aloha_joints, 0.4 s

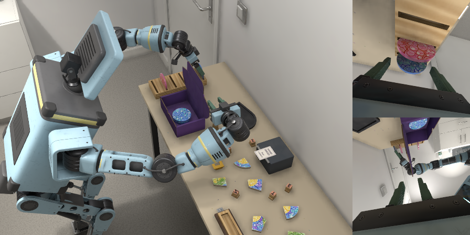R joints 110 29 -34 47 -56 94 112, 663 -204 258, -2 98 -19, -100 -3 -3, 35. L joints 130 25 -95 57 -98 70 -144, 760 228 88, 43 0 -90, -2 100 -1, 104. Torso joints 302. Base. Camera 138 -1341 1455, 21 67 -72, 94 -34 -4
[2.264, 0.436, -1.652, 0.996, -1.716, 1.214, -2.518, 0.94, 1.928, 0.502, -0.595, 0.822, -0.977, 1.637, 1.956, 0.32, 0.302, 0.000, 0.000, 0.000]

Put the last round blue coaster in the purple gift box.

[2.207, 0.403, -1.653, 0.914, -1.724, 1.154, -2.552, 0.91, 1.928, 0.502, -0.595, 0.823, -0.977, 1.636, 1.956, 0.32, 0.302, 0.000, 0.000, 0.000]
